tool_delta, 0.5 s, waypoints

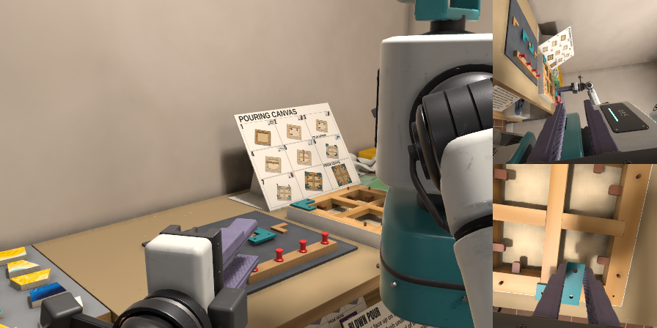R 402 366 1256, 0 100 -1, 76 1 65, 27. L -7 207 505, 32 0 95, -1 -100 0, 30. Base. Camera 458, 0 23 97, 100 2 0

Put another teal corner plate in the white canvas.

R486582517499500499473 L500500499500500500500 B500500501
